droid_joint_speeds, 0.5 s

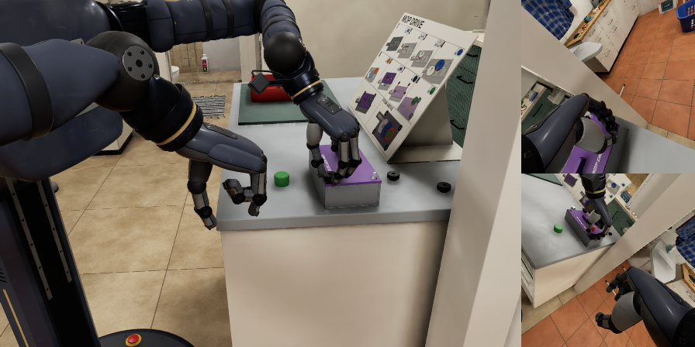R joints 99 54 -95 127 77 -56 32, 451 -106 1006, 0 0 -100, 69 72 0, 27, tips 15 17 124, 15 75 125, 6 43 74, -10 41 66, -21 39 59. L joints 92 51 -98 119 56 -63 61, 521 147 949, -1 1 -100, -96 28 1, 15, tips 16 -32 124, 24 -63 125, 6 -61 125, -10 -41 63, -21 -39 57. Torso joints 676. Base. Camera 656 -509 1286, -34 83 -45, 93 36 -4

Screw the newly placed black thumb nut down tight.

[0.01, 0.00, 0.00, 0.00, 0.01, 0.00, 0.00, 0.72, 0.000, 0.000, 0.000, 0.000, 0.000, 0.000, 0.000, 0.000, 0.000, 0.000, 0.000, 0.000, 0.000, 0.000, 0.000, 0.01, 0.08, 0.00, -0.43, 1.36, 0.48, -2.39, 1.00, -0.002, -0.005, -0.002, 0.000, 0.004, -0.002, 0.000, 0.005, -0.002, 0.000, -0.001, -0.005, -0.001, -0.001, -0.005, -0.002, 0.000, 0.000, 0.000]
